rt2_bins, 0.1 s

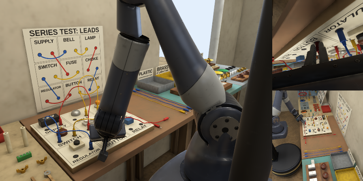R 416 91 45, 61 -36 -71, 50 86 0, 10. Base. Camera -123 463 467, 67 -65 -34, -70 -72 0

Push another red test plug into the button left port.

0 128 128 128 128 128 128 200 128 128 128
